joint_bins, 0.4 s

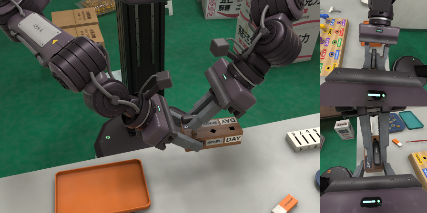R joints 69 39 -62 65 -69 24 33, 627 -114 106, 12 78 -61, 99 -15 0, 50. L joints 105 0 -126 49 -18 56 81, 636 -119 158, -9 -66 -74, -99 14 0, 13. Torso joints 653. Camera 1106 -354 633, -72 26 -64, 34 94 0

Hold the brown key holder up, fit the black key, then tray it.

128 128 128 128 128 128 128 76 138 130 132 130 122 134 130 0 128
